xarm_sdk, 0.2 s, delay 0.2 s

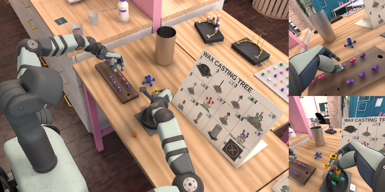R 540 155 188, 2 79 -62, 100 -1 1, 5, tips 13 27 104, 13 52 105, 6 38 52, -9 36 47. L 536 460 65, 4 -44 -90, -100 -6 -1, 6, tips 12 -26 104, 13 -53 105, 5 -37 62, -8 -33 55. Base. Camera 65 -477 1093, 36 54 -76, 84 -54 1
right.set_servo_cartesian([539.9, 155.3, 188.2, 179.3, -51.8, 89.7])
right.set_gripper_position(54)
right.move_thumb(12.7, 27.3, 104.1)
right.move_index(12.9, 52.0, 105.0)
right.move_middle(5.6, 38.0, 52.2)
right.move_ring(-8.7, 35.9, 46.9)
left.set_servo_cartesian([536.5, 460.1, 64.7, -179.2, -26.1, -86.8])
left.set_gripper_position(63)
left.move_thumb(12.5, -26.1, 104.5)
left.move_index(12.7, -52.8, 105.4)
left.move_middle(5.2, -36.6, 62.4)
left.move_ring(-8.1, -33.4, 55.2)
base.move(0.0, 0.0, 0.0)

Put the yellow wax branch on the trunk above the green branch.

right.set_servo_cartesian([540.6, 155.6, 182.3, 179.3, -51.8, 89.7])
right.set_gripper_position(0)
right.move_thumb(13.7, 37.9, 101.0)
right.move_index(14.9, 42.0, 101.5)
right.move_middle(5.5, 37.5, 53.0)
right.move_ring(-8.7, 35.5, 47.7)
left.set_servo_cartesian([536.6, 459.9, 64.6, -179.2, -26.1, -86.8])
left.set_gripper_position(66)
left.move_thumb(12.5, -25.9, 104.5)
left.move_index(12.2, -53.1, 105.4)
left.move_middle(4.8, -36.8, 61.9)
left.move_ring(-8.2, -33.4, 54.5)
base.move(0.1, 0.1, 0.0)
